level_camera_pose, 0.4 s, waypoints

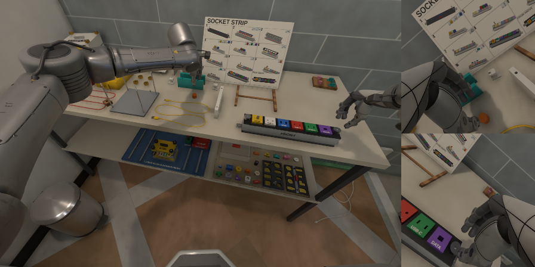R 495 407 418, 0 100 0, 15 -1 99, 28, tips 15 28 134, 25 73 136, 7 73 135, -11 43 71. L -21 412 682, 0 100 0, -23 0 -97, 35, tips 14 -25 134, 25 -76 135, 7 -75 135, -11 -43 72. Base. Camera 1365, 0 75 66, 100 0 0
R624602354500600500515499599028t500500500i500500500m500500500r500500500 L495603421500600500477500403035t500500500i500500500m500500500r500500500 B500500500

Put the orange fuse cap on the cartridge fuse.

Rt500500501 L492609423500600500478500403035t500499500i500499501m500499501
